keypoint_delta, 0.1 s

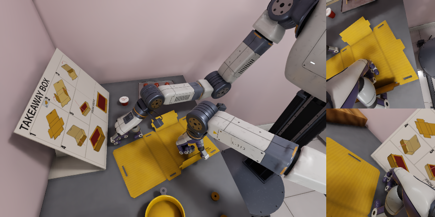R -136 593 385, -8 100 -4, -90 -9 -42, 32, tips 16 14 108, 16 79 109, 6 43 74, -10 41 66, -21 39 59. L 133 577 317, 33 86 -39, 56 -51 -66, 31, tips 16 -15 108, 16 -77 109, 6 -44 74, -10 -40 66, -21 -39 59. Base. Camera 593, 1 72 69, 100 -1 0

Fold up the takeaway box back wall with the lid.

R498503498502500500502500500t499500501i500500500m500500500r500500500l499500499 L498519502514483486504501499t500500500i498476501m500500500r500500500l500500499 B500500500
